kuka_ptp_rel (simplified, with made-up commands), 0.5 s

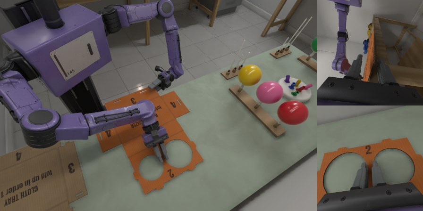R joints 93 12 68 83 16 95 80, 642 -64 20, 70 -32 -64, -41 -91 0, 15. L joints 102 65 27 101 43 -86 -30, 367 201 5, -12 -99 0, 0 0 -100, 40. Torso joints 633. Base. Camera 745 -266 714, -33 47 -82, 79 61 3

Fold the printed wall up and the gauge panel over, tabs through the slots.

R: PTP_REL {A1 0.57, A2 0.07, A3 -0.35, A4 1.92, A5 -0.28, A6 1.35, A7 0.74}
R: GRIP(9.7)
